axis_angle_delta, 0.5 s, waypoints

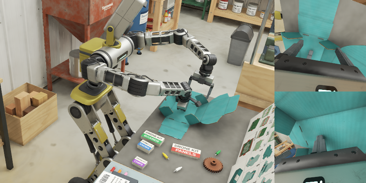R 491 60 16, -2 49 -87, 5 -87 -49, 0. L 524 158 81, -10 -12 -99, 99 5 -10, 109. Base. Camera 842 -1420 1020, -34 78 -53, 89 45 9

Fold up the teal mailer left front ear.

right position: -0.1 0.0 -1.3; rotation: -0.87 0.40 0.28 0.8; gripper: 0.5
left position: -2.1 -0.1 0.7; rotation: 0.03 0.99 -0.11 3.7; gripper: 10.8
base: 0.0 0.0 0.0
